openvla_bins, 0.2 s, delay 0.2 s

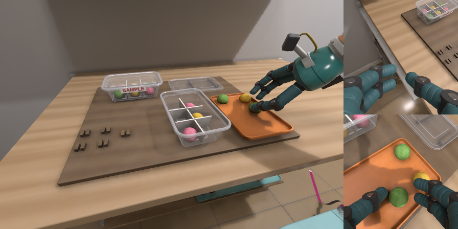R 218 -39 359, -45 41 79, 42 -69 59, 37, tips 0 -27 146, 12 26 147, -12 26 147. L -373 -41 160, 22 24 94, 94 21 -28, 12, tips 0 15 146, 12 -14 147, -12 -14 147. Base. Head -14 36. Camera 232, 0 -81 -59

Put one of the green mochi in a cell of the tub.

128 130 130 128 128 128 74 128 128 128 128 128 128 128 128 128 128 128 128 128 128 128 25 128 128 128 128 128 128 128 128 128 128 128 128 128 128
